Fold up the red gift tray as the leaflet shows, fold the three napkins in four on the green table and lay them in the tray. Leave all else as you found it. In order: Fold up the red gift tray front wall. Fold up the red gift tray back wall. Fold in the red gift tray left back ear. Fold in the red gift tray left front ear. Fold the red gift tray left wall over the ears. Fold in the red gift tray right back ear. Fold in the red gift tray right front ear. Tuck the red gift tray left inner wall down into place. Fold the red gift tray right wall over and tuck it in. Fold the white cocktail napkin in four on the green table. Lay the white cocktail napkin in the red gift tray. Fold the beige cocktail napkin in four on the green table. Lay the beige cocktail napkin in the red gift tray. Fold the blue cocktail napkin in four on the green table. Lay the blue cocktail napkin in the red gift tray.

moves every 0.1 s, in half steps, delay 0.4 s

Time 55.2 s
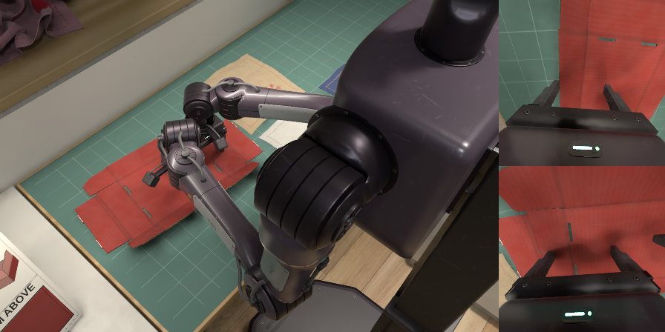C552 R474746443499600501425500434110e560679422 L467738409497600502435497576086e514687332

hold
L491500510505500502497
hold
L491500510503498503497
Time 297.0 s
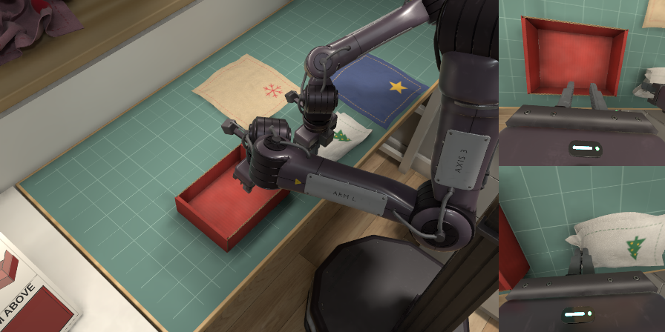C552 R545741446505600505569493572002e606644476 L506720406490597520568492573030e578658349

R510484507496500503500
R507492504
hold
hold
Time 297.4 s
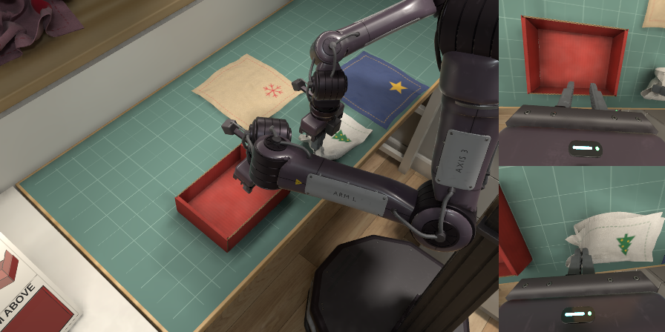C552 R547735448501600502569498572002e611645483 L506720406490597520568492573030e578658349

hold
hold
hold
R500500500
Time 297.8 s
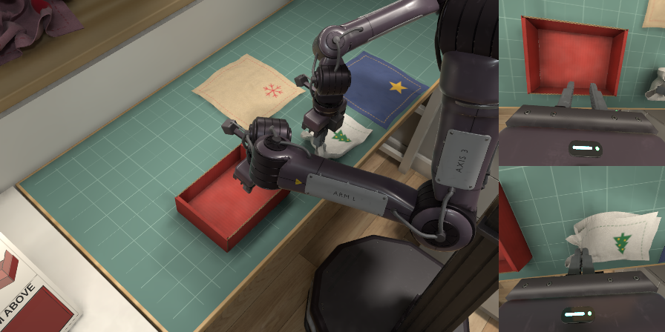C552 R548734449501600501569499572002e612645484 L506720406490597520568492573030e578658348

hold
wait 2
R507498504496500503500
R513498509493500505500
R518498517491500509500
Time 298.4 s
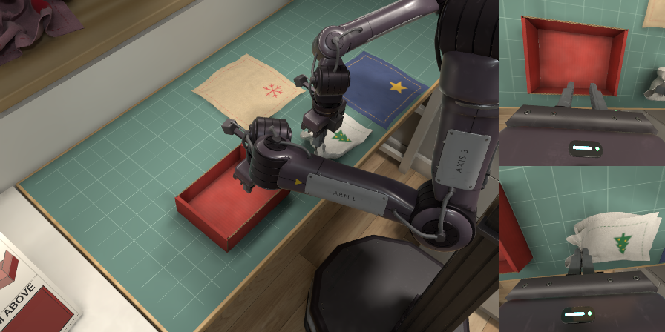C552 R548734449501600501569499572002e612645483 L506720406490597520568492573030e578658348

R523496521487502511500
R524496522487502511500
R524498519487500511500
R522500519487500511500
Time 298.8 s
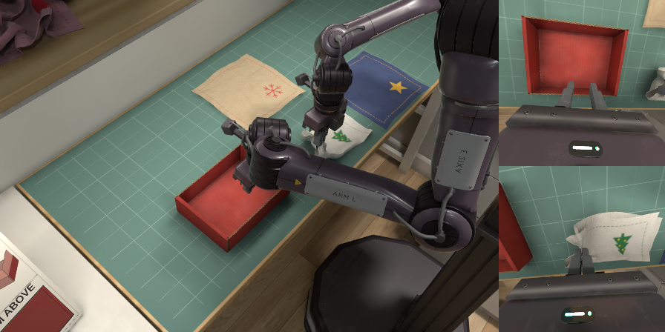C552 R549734450498600498569503572002e617646488 L506720406490597520568492573030e578658348

R521500520487502511500
R521500520487502511500
R524500519486502513500
R523502521486502513500
